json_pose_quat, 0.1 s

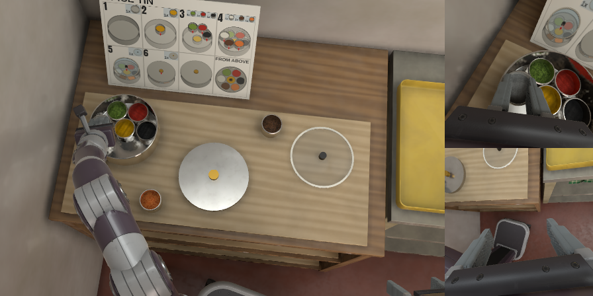R 311 -264 279, 30 31 -90, 41 -90 -18, 94. L 464 585 86, 57 32 -76, 49 -87 0, 28. Base. Camera 126 115 1423, 28 9 -96, 35 -94 1
{"right": {"position": [0.311, -0.264, 0.279], "rotation": [0.128, -0.956, -0.189, -0.183], "gripper": 0.094}, "left": {"position": [0.464, 0.585, 0.086], "rotation": [0.087, -0.907, -0.239, -0.337], "gripper": 0.028}, "base": [0.000, 0.000, 0.000]}

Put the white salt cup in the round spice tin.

{"left": {"position": [0.467, 0.585, 0.073], "rotation": [0.088, -0.906, -0.239, -0.337], "gripper": 0.029}}
